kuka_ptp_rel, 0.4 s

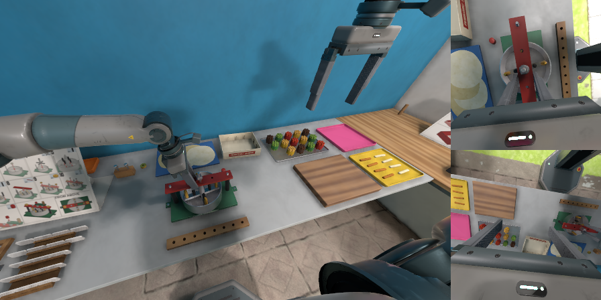R joints -6 129 23 108 -49 90 -152, 442 -428 418, 0 0 -100, 0 100 0, 128. L joints 96 24 -98 115 -87 70 -1, 507 -5 125, -1 -22 -98, -100 2 0, 39. Torso joints 704. Base. Camera 135 -25 599, 72 -21 -67, -28 -96 0

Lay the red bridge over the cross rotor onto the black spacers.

L: PTP_REL {A1 -0.03, A2 -0.09, A3 0.01, A4 -0.35, A5 -0.21, A6 -0.03, A7 0.50}
L: GRIP(29.7)
